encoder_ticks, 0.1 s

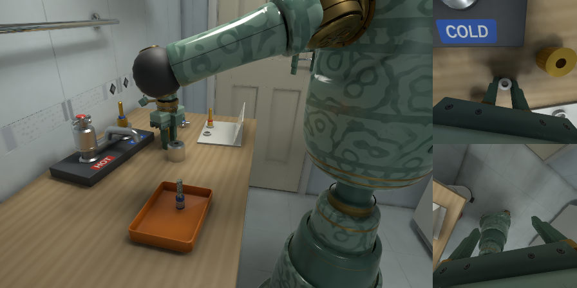R joints 93 54 -88 117 -127 111 -153, 414 -232 204, 0 0 -100, 0 -100 0, 110. L joints 55 59 -71 93 96 -91 82, 443 363 13, 0 0 -100, 36 -93 0, 26. Torso joints 392. Base. Camera -266 698 409, 72 -53 -45, -58 -81 3
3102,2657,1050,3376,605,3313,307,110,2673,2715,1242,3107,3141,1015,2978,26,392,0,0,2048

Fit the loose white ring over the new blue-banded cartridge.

3103,2657,1050,3376,605,3313,307,110,2679,2718,1243,3112,3148,1007,2983,19,392,0,0,2048
